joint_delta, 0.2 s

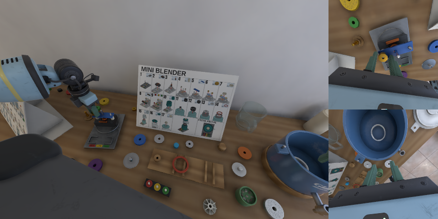R joints 124 65 -90 112 -86 93 77, 463 -336 215, 1 1 -100, -50 -87 -1, 38. L joints 117 82 -101 107 -94 79 -166, 429 472 109, 0 0 -100, -22 -98 0, 32. Torso joints 392. Base. Head 22 48. Camera 193 29 554, 62 25 -74, 37 -93 0

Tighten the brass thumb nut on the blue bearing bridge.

L491500510500499502657500 B500500500
